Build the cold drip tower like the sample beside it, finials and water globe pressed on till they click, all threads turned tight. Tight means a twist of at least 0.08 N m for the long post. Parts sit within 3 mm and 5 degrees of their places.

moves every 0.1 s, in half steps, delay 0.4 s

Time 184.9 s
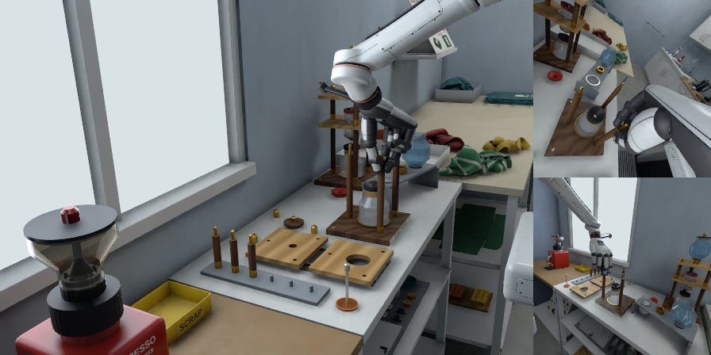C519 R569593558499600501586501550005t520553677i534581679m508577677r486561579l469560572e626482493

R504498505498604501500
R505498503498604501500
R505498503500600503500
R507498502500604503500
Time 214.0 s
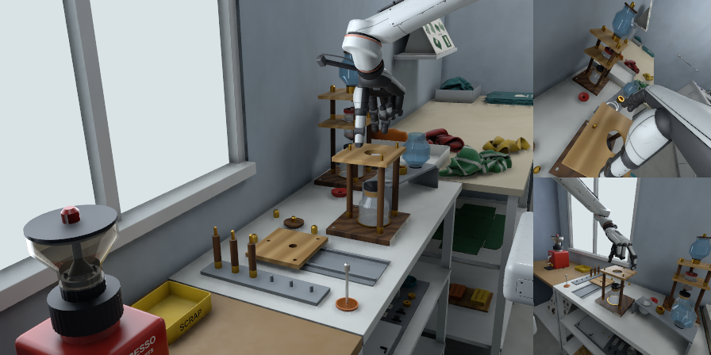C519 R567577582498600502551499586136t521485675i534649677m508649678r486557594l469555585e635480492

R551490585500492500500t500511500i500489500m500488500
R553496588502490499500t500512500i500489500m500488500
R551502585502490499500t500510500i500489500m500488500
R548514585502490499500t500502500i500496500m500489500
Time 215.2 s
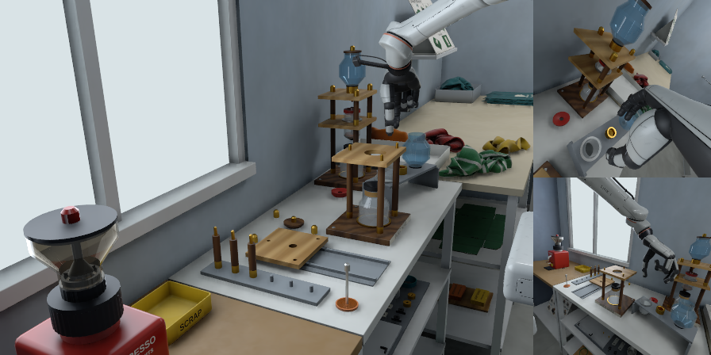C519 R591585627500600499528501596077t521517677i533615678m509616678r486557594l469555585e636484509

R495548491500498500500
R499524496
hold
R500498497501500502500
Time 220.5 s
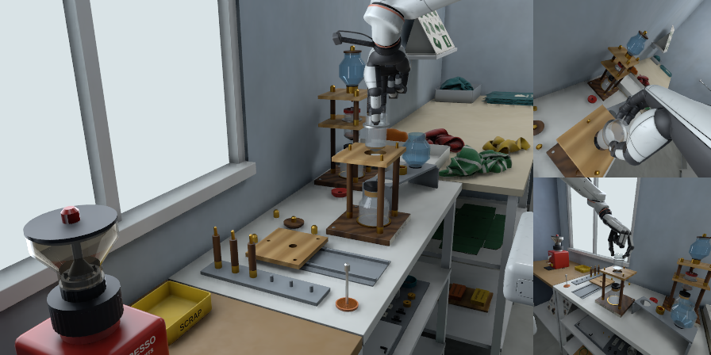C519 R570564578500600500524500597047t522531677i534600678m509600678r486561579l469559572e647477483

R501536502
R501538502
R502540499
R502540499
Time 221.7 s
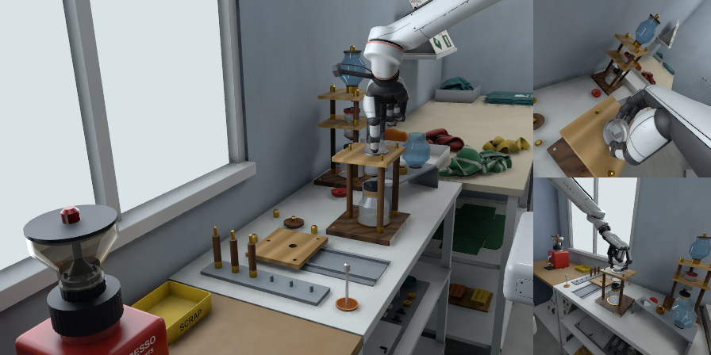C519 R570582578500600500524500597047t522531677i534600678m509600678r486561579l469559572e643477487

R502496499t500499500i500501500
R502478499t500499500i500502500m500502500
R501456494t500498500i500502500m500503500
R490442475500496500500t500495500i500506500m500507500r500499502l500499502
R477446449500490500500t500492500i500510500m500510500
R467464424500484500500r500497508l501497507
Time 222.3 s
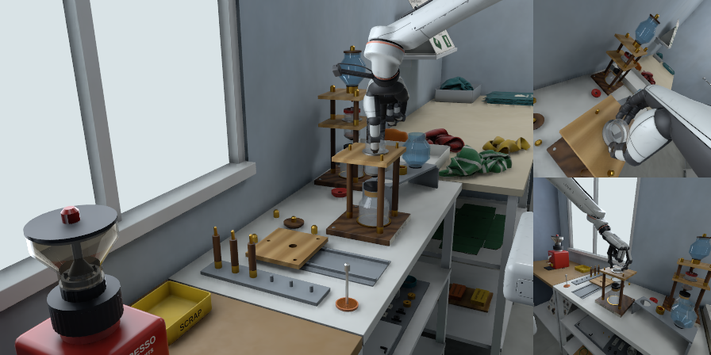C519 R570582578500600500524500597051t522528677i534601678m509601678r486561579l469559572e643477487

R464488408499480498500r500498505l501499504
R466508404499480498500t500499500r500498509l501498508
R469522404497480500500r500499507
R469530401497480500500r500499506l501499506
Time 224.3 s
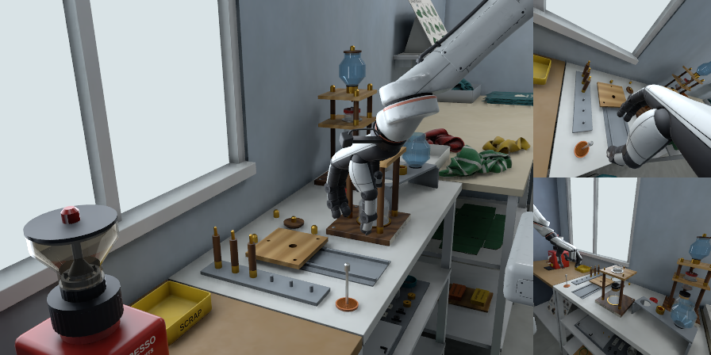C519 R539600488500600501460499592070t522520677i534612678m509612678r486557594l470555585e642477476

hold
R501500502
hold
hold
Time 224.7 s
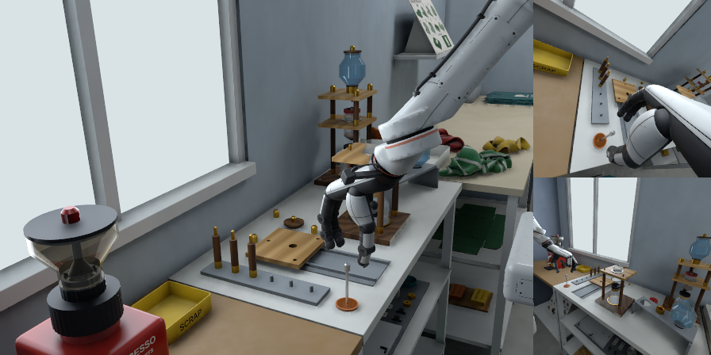C519 R537612480500600501453499588070t522520677i534612678m509612678r486557594l470555585e632479472

hold
R503498503
hold
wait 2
R501500502t500505500i500495500m500495500
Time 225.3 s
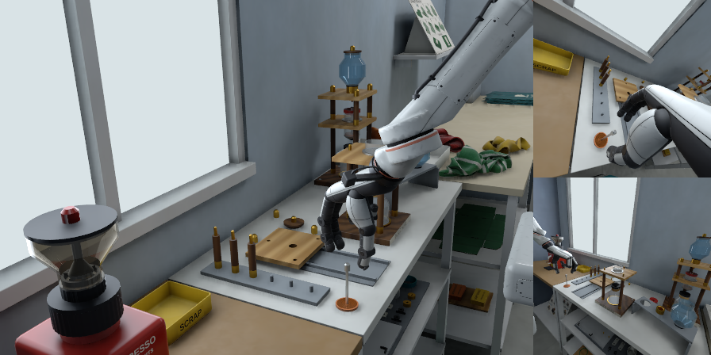C519 R536612480500600500453500588070t522520677i534612678m509612678r486557594l470555585e631479472

R501504502
R501506502t500505500i500495500m500495500
R501506502t500505500i500495500m500495500
R501506502i500495500m500495500
R501506502t499504500i500495500m500495500
R501506502t499505500i500495500m500495500
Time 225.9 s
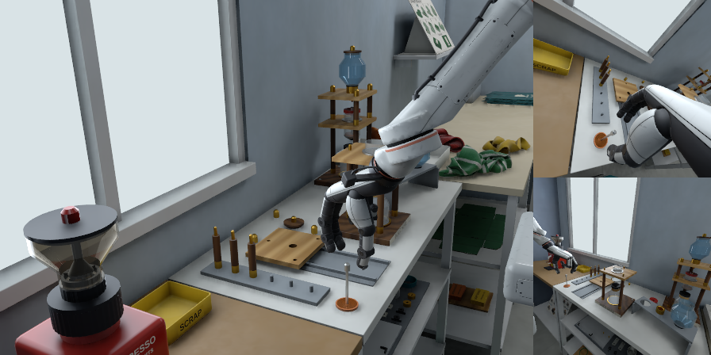C519 R536613480500600500453500588063t522524677i534608678m509608678r486557594l470555585e631480472

R503508503t500505500i500495500m500495500
R503508503t500505500i500495500m500495500
R501506502t500505500i500495500m500495500
R501504502t500505500i500495500m500495500
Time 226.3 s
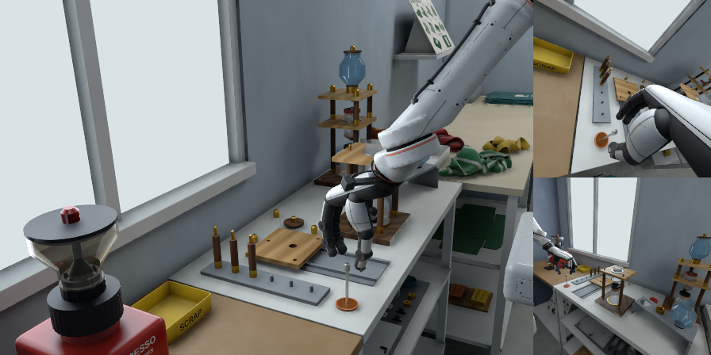C519 R536614480500600500453500589052t522529677i534602678m509602678r486557594l470555585e630480472

R501504502t500506500i500495500m500495500
R501506502t500506500i500495500m500495500
R501506502t500506500i500495500m500495500
R501506502t500506500i500495500m500495500
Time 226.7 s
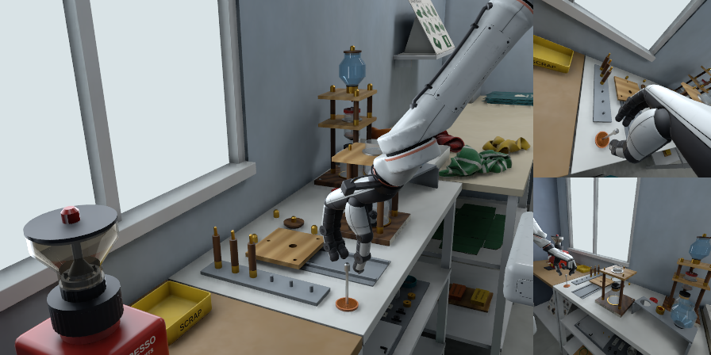C519 R536616480500600500453500589040t521535677i534596678m509596678r486557594l470555585e628480472

R503504500t500506500i500495500m500495500
R503504500t500506500i500494500m500495500
Rt500506500i500494500m500495500
R501502502t500506500i500494500m500495500
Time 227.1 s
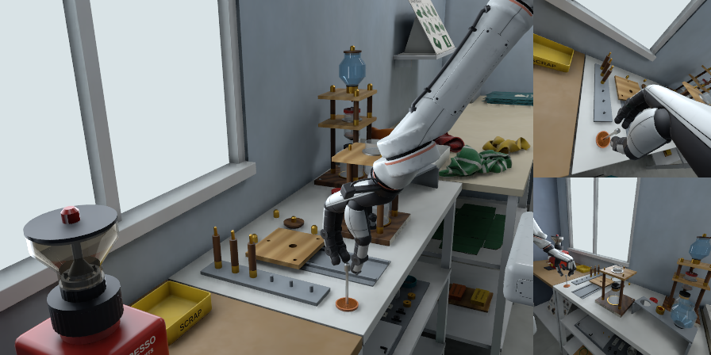C519 R536618480500600500453500589028t522541677i534590678m509591678r486557594l470555585e627481471

R501502502t500506500i499494500m500495500
Rt499506500i499494500m500495500
Rt499506500i500494500m500494500
Rt500502499i500498499m500499499
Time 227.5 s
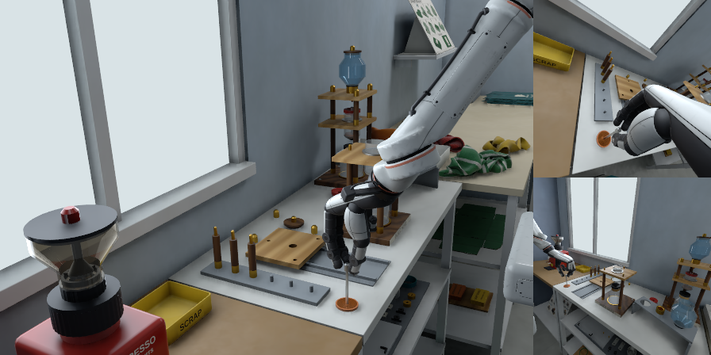C519 R536619480500600500453500589012t522549677i534583678m509583678r486557594l470555585e627481471

Rt501506497i499497498m499498498r500500499l500500499
Rt501510496i499497498m499497497r500500496l501500496
Ri499496498m500496498
R501496502r500500496l501501496
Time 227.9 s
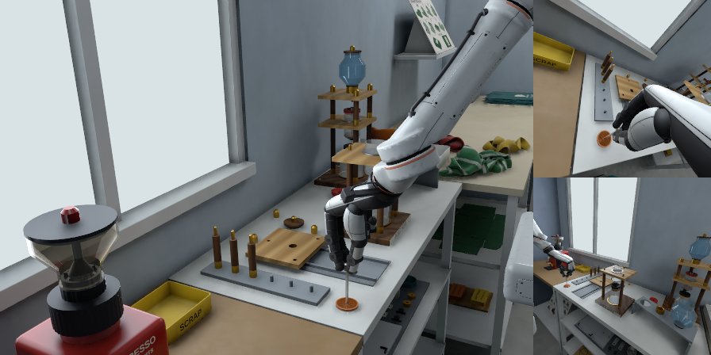C519 R536619480500600500453500588002t521554678i534577679m509578679r486557594l470555585e626481471

R501486502t501509498i498495499r500500496l501501496
R504472505r500500496
R508448517i498494498r500501496l500501497
R516430533500498500500m499496498r500501496l500501497
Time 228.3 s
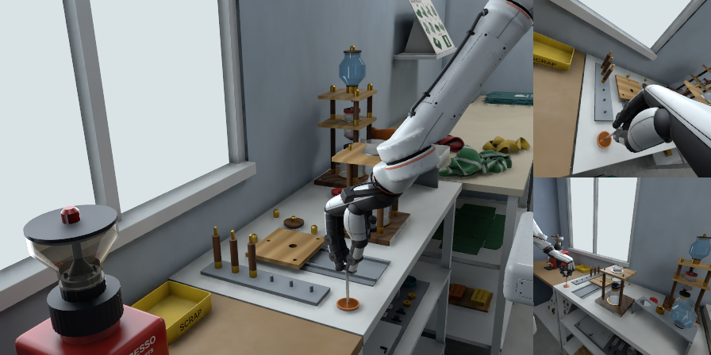C519 R536619480500600500453500589000t521556676i534577678m509578677r486557591l470556582e626481471

R524422552r499501496l500501497
R531424567500498500500t502509497i499494498r499501496l500501497
R532428575
R530430576502498499500r500502498l500501498
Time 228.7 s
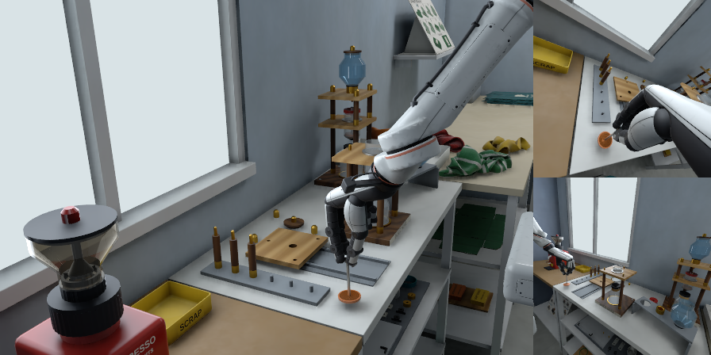C519 R537613482500600500453500589000t521556677i533577679m509578677r486557586l470557577e631479473

R531434577
R531434580502498499500
R531436583r499502499
R528438583
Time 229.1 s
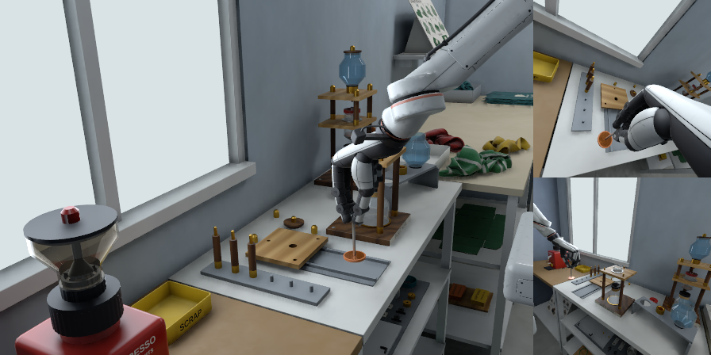C519 R542597495499600500452500588000t521557677i534577678m508577677r486558581l469558574e650476478

R527440584
R528442585
R528440585
R528440585503498500500
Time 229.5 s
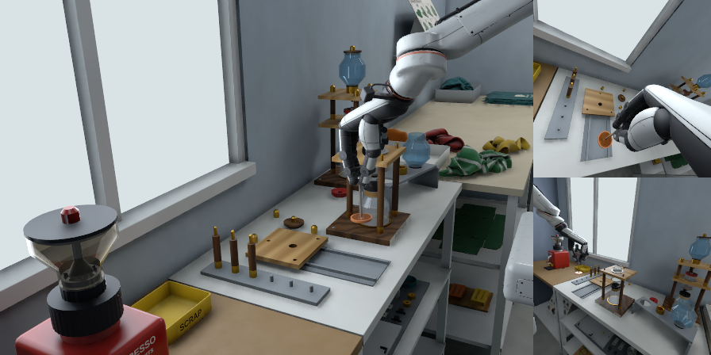C519 R549582512500600499450500587000t521557677i534577678m508577677r486560580l469559573e664477477

R528442585
R529442584502500499500
R530444589
R532454590
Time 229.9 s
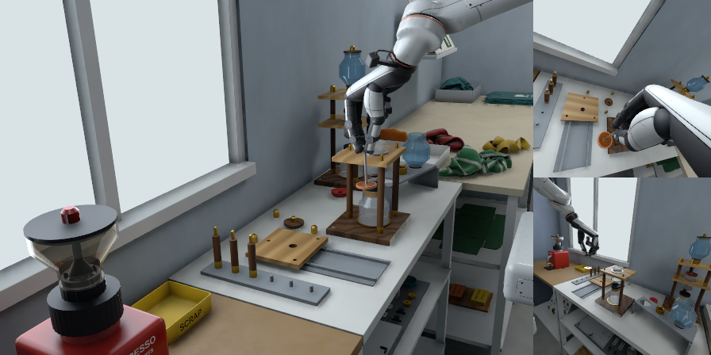C519 R554569531500600499450501587000t521557677i534577678m508577677r485561580l469559573e670478473

R532460595
R534468596i498493497m500496499
R532480595
R530492589
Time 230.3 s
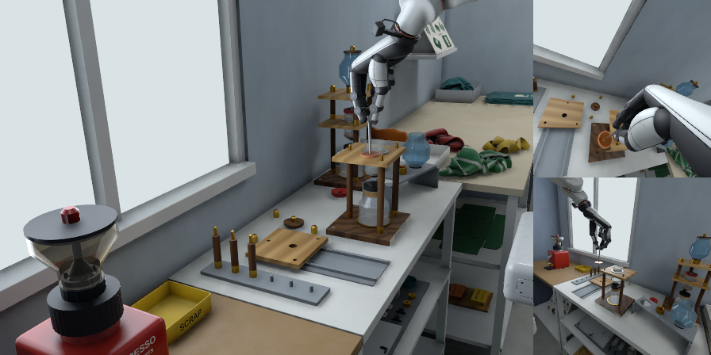C519 R560557550500600499449501586000t521557677i534576678m508577677r485561580l469559572e668478469

R519516552
R508534519
R502528499
R500510497
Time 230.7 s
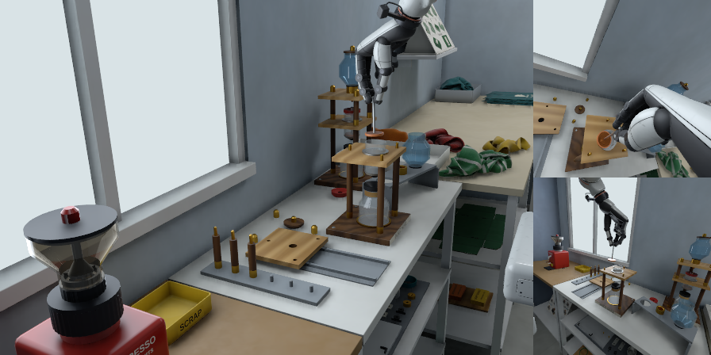C519 R566550568500600499449501586000t521556677i534576678m508577677r485561580l469559572e660477472

hold
hold
hold
hold
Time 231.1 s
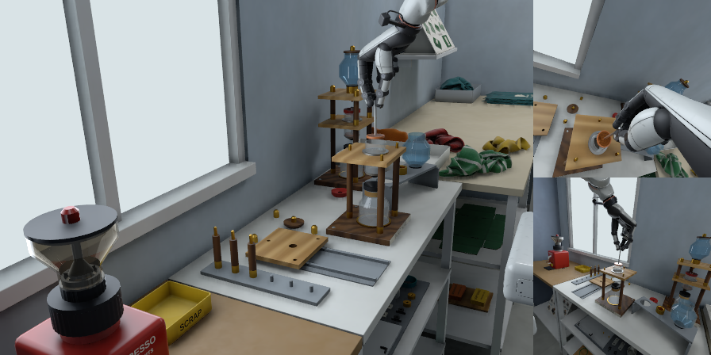C519 R569555578500600499449501586000t521556677i534576678m508577678r485561580l469559572e657477475

R500498497
hold
R499500498
hold
hold
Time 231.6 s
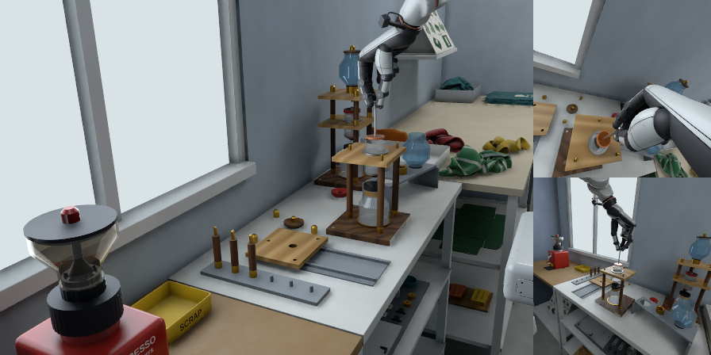C519 R569555578500600500449500586000t521556677i534576678m508577678r485561580l469559572e657477474

R503504495506500501500
R505510491510500502500
R505510491507498502500
R503506497
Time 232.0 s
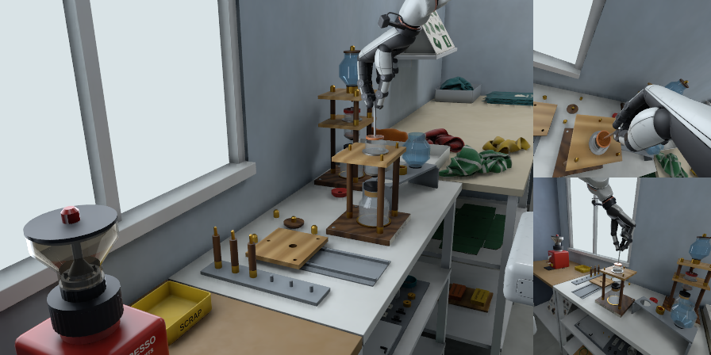C519 R569555578500600500449500586000t521556677i534576678m508577678r485561580l469559572e657477474

hold
hold
hold
hold
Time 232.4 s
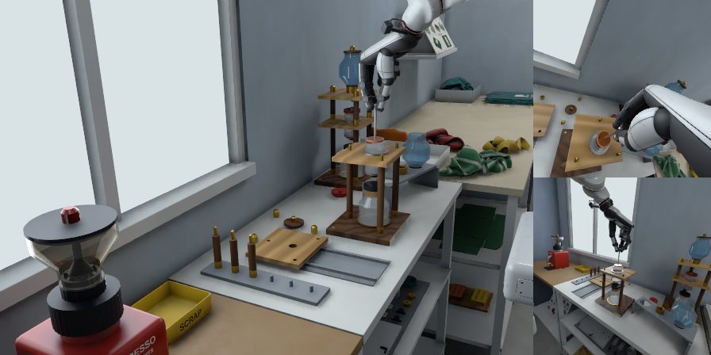C519 R570557577499600504449496586000t521556677i534576678m508577678r485561580l469559572e659477472

R501498502
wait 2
R502504499
R502510499
R500518500
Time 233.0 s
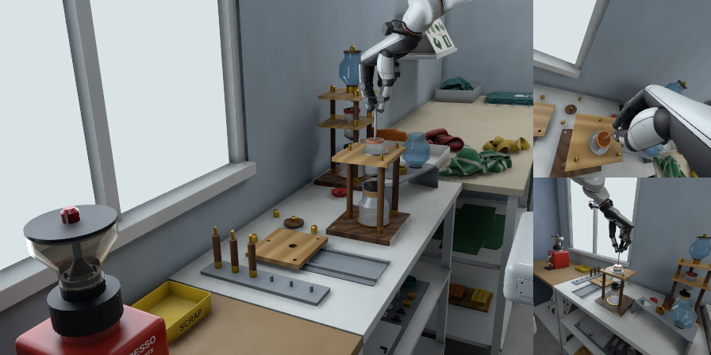C519 R570557577499600504449496586000t521556677i534576678m508577678r485561580l469559572e659477472

R500526500
R502534499
R502536499
R502538499
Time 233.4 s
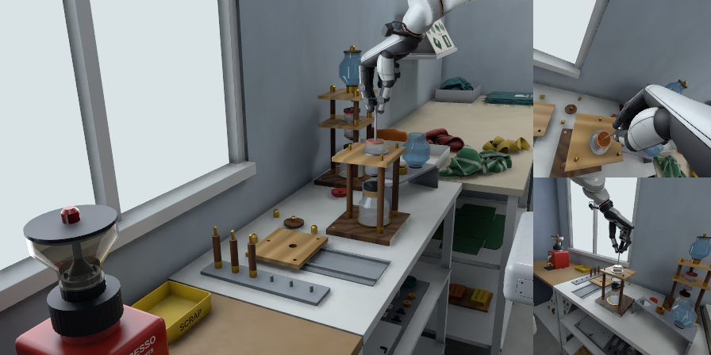C519 R570558577499600504449496586000t521556677i534576678m508577678r485561580l469559572e659477472

R500538500
R502538499
R503536500
R503534500
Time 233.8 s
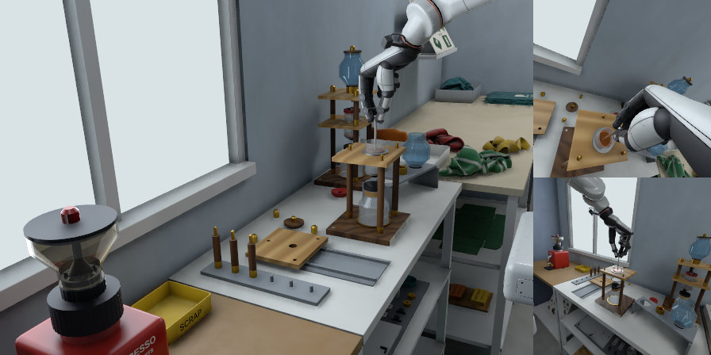C519 R570565577499600504449496586000t521556677i534576678m508577678r485561580l469559572e658477474

R500530500
R502516499
R502504499
hold
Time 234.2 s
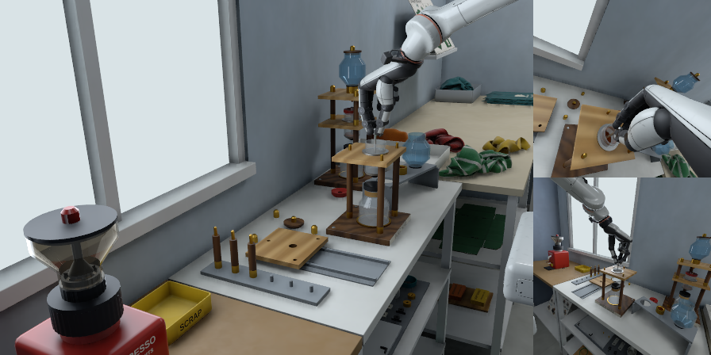C519 R570574577499600504449496586000t521556677i534576678m508577678r485561580l469559572e656476476

hold
R502504499t501505499i499497499m500499500
Rt500499500i500499500m500499500
R502502499i500501500m500501500
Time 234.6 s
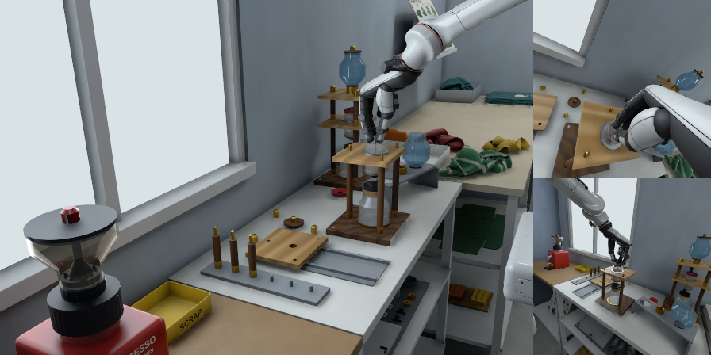C519 R570578577499600505449495586000t521556677i534576678m508577677r485561580l469559572e655476477

R502496499t500498500i500502500m500502500
R502476499t500498500i500503500m500503500
R498454504t500497500i500503500m500503500
R481442528t500493500i500509500m500509500r500497504l501498503
R463444553t500488500i500513500m500514500r501496505l501496505
R450452566500500497500t501484500i500517500m500517500r500498509l500499506
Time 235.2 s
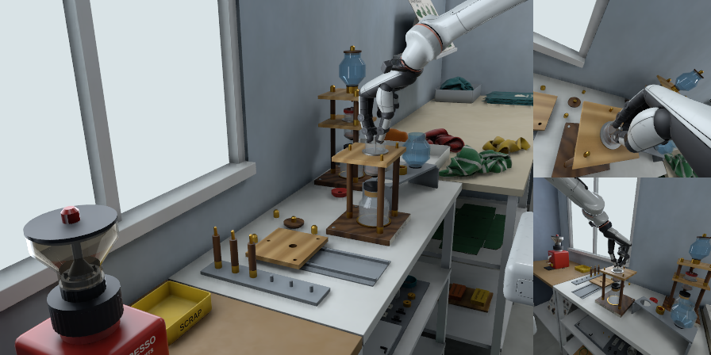C519 R570578577499600504449496586002t521554677i534578678m508578678r485561580l469559572e655476477

R440460566t501482500i500517500m500517500r500499505l500499504
R426482552502498499500t500482499i500517500m500517500r500500503l501500502
R415512532502498499500t500482499i500517500m500517500r500500503l501500502
R411538510t500487500i500513500m500512500r500500503l501500502
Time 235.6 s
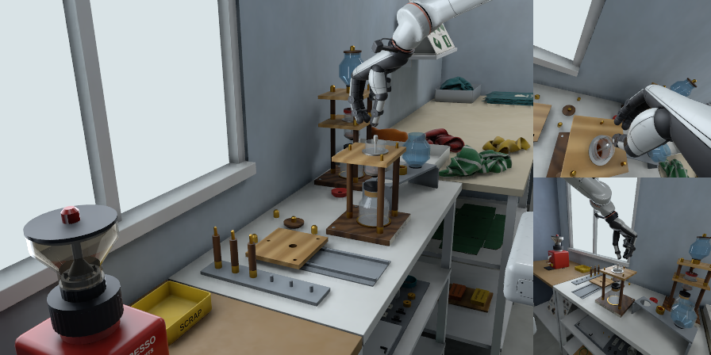C519 R564566585499600504449496586024t521544677i534589678m508590678r486558584l469556576e653476479

R415552494503500500500r500500503l501500502
R418560491503500500500r500500503l500500502
R426568498502498499500t500499500r500500503l500500503
R444576514
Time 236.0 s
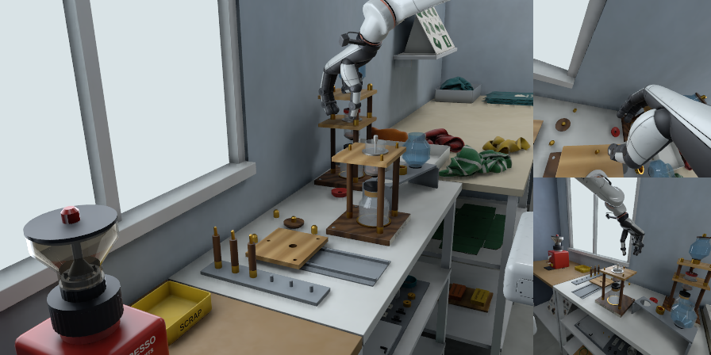C519 R547564595502600504448498585068t521522676i534611678m509612678r486557590l469556580e640479493

R465582530503498500500
R495582548
R519572559501500502500
R537566568501500502500
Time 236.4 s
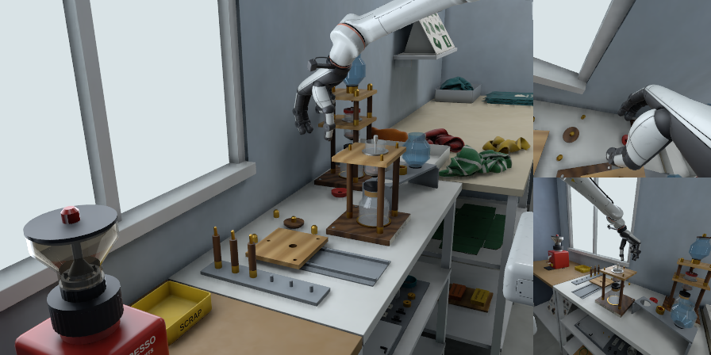C519 R530579594504600504447499585077t521517677i534616678m509616678r486557594l469556583e627484501

R546560570503498500500
R551558569502498499500
R552558571
R549558571
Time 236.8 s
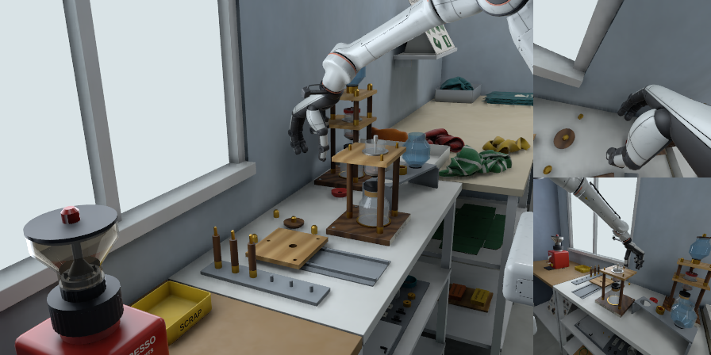C519 R529596606505600504447499585077t521517677i534616678m509616678r486557594l469556584e618491511

R548556569503500500500
R550556568503500497500
R551558569
R549558571502500499500
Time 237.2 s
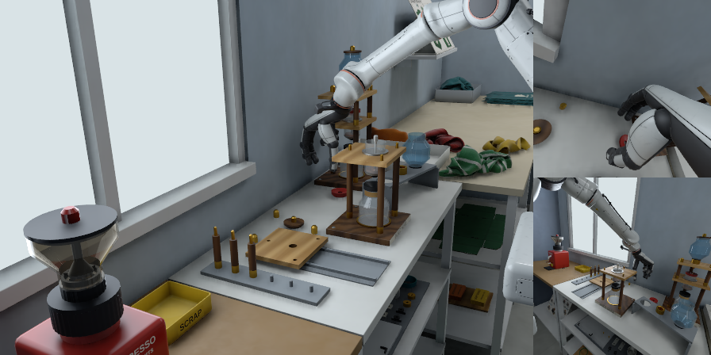C519 R539609621506600504446500584077t521517677i534616678m509616678r486557594l469556584e617497521

R546554566
R532546543503500500500
R519536521
R508518507504500499500
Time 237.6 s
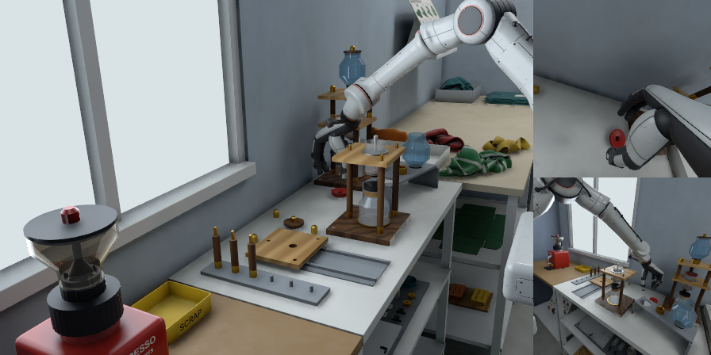C519 R549622637508600504446501584077t521517677i534616678m509616678r486557594l469556584e617505532

hold
hold
hold
hold
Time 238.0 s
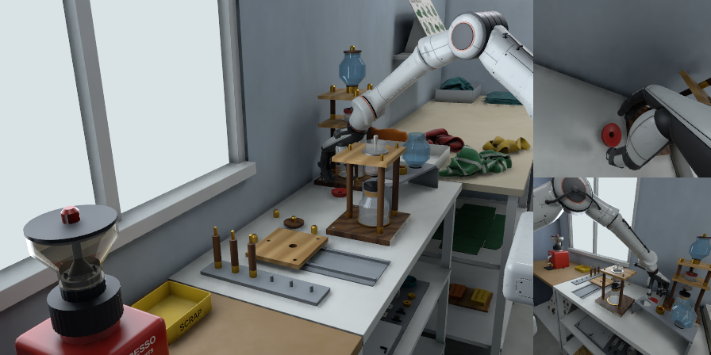C519 R555632646508600504445501584077t521517677i534616678m509616678r486557594l469556584e617514541

hold
R500496497
hold
hold
hold
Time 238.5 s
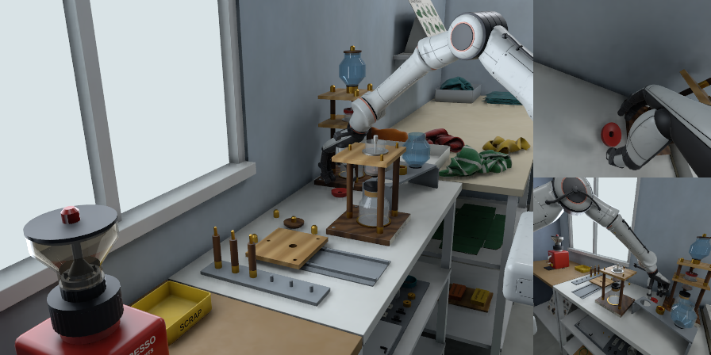C519 R555632646509599506445500584077t521517677i534616678m509616678r486557594l469556584e617514541

R502508496t500505500i500495500m500495500
R503518495
R503524495t500505500i500495500
R502522499t500504500i500495500m500495500
R502520499t500504500i500495500
R502514499t500504500i500495500m500496500
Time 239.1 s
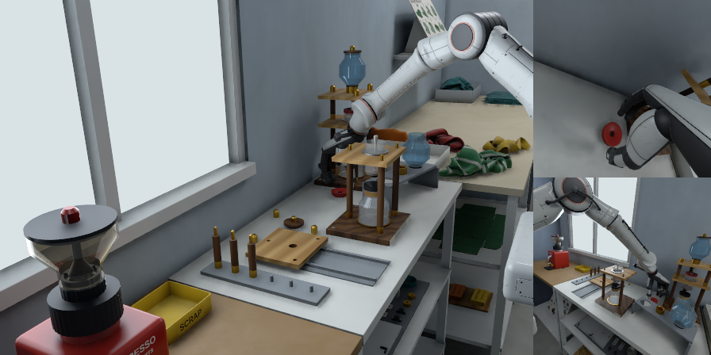C519 R555633645509599506445500584073t521519677i534613678m508613678r486557594l469556584e617514541

R500506497t500504500i500495500m500496500
Rt500504500i500495500m501496500
Rt500504500i500495500m501496500
Rt500504500i500495500m500496500
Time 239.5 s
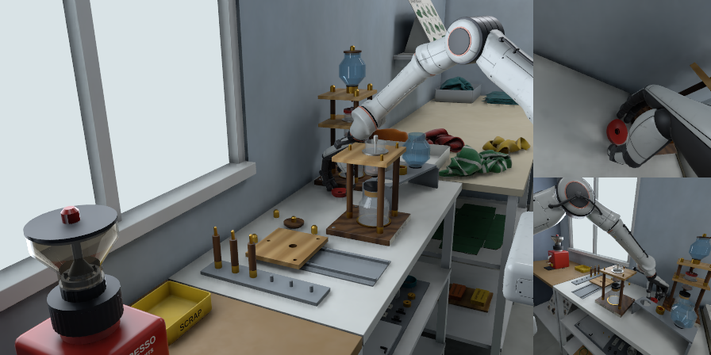C519 R555639645509599505445500584061t521524677i534607678m508607678r486557594l469556584e616516542

Rt500499500i499500500m500496500
Rt500504500i500498500m500499500r500500499
R502496499t501510498i499496499m500498499r500500496l501500498
R502486499t501516497i499493498m500496498l501501496
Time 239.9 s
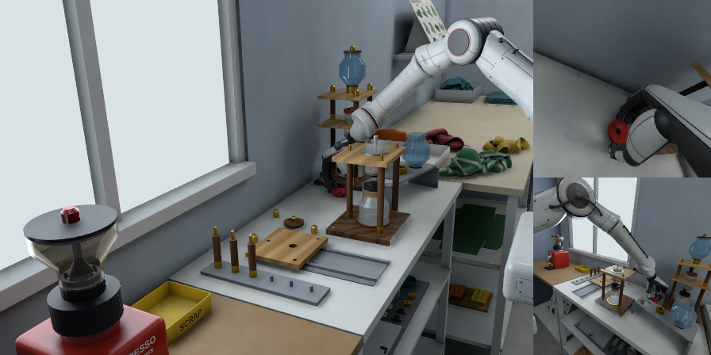C519 R555639645509599506445500584053t522528677i534602678m509603678r486557594l469556584e616517542

R502472496t501516497i499492498m500494498r500500496
R496444483i499491498m500492498r500500496l501501496
R492422468r500500496l501501497
R487406459r500501496l501501497
R486402454r500501496l500501497
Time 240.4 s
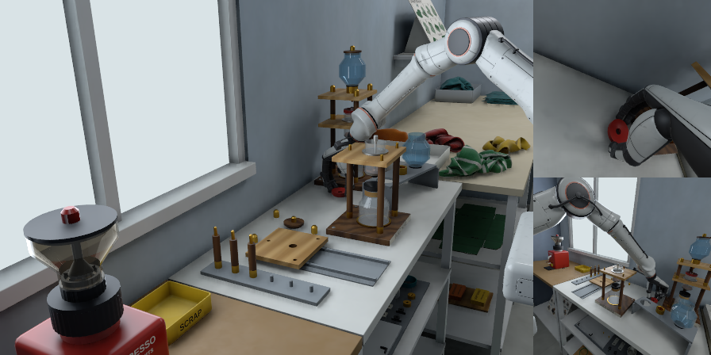C519 R555638645509599506445500584051t522529676i533601678m509602678r486557591l470556582e616516542

R485402453
R487402452r499501496l500501497
R487402452
R487400452r500501497l500501497
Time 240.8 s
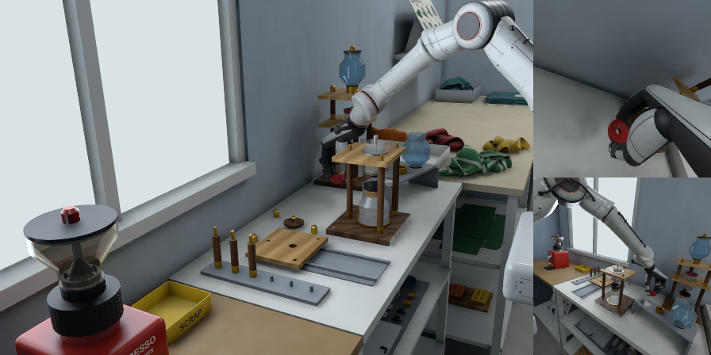C519 R554623640508599506445499584050t521530676i534601678m509602677r486558586l470558578e618507535

R491402451497500500500r500502498
R496406447
R503406443497502500500
R508410440499504498500
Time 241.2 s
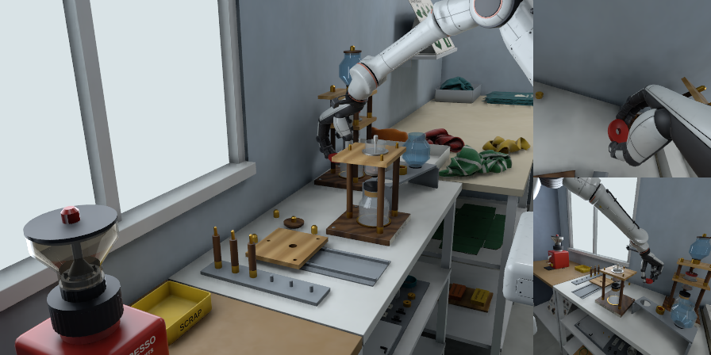C519 R550602630508599507445499584050t521530676i534601678m509602677r486559582l469559574e622495523

R517414435499504498500
R524416432497506500500
R532422431497508500500
R536428430497508497500
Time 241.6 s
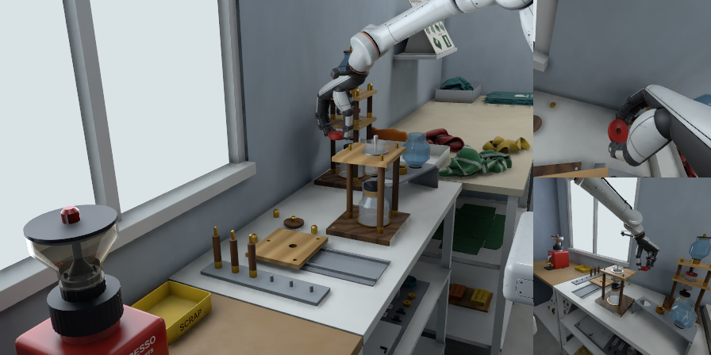C519 R550582619508600506446499584050t521530676i534601678m509602677r486560580l469560572e628487511

R542432428497508497500
R545436425497510500500
R548454423497514500500
R545480425497520497500
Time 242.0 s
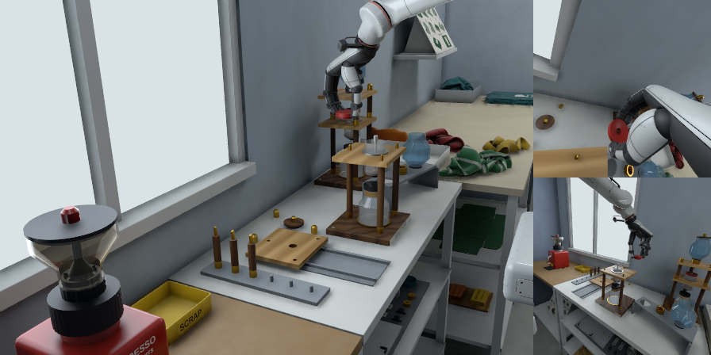C519 R554564604508600506450498587050t521530676i534601678m509602677r486560580l469560572e637480497

R532530441497528497500
R517576463496532498500
R508598481496532498500
R504588489497530497500
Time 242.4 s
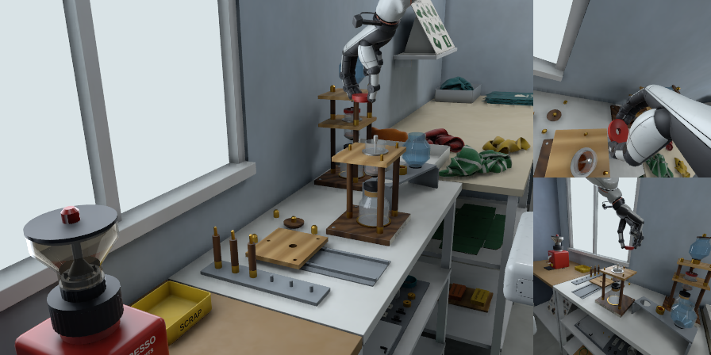C519 R564551589508600505457498590050t521530676i534601678m509602677r486560580l469560572e649477483

R502562493499532498500
R500528497500532500500
R502518499500524500500
R502518499500516497500
